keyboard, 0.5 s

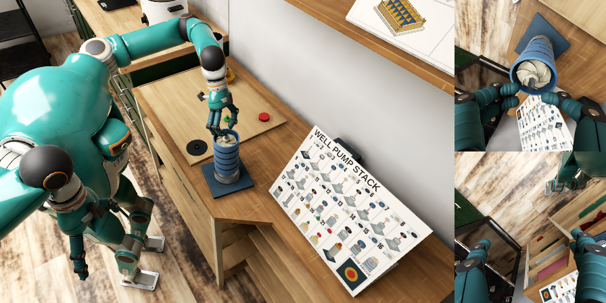R -276 595 283, 0 100 -1, 10 1 99, 126, tips 0 -75 146, 12 74 147, -12 74 147. L -5 685 687, 17 94 -31, 58 16 80, 30, tips 0 24 130, 12 -23 131, -12 -23 131. Base. Camera 1730, 0 75 66, 100 1 0

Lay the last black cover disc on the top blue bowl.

L> a52 w38 i1 e1 j1 z2 thumb 0 1 1 index 0 -1 0
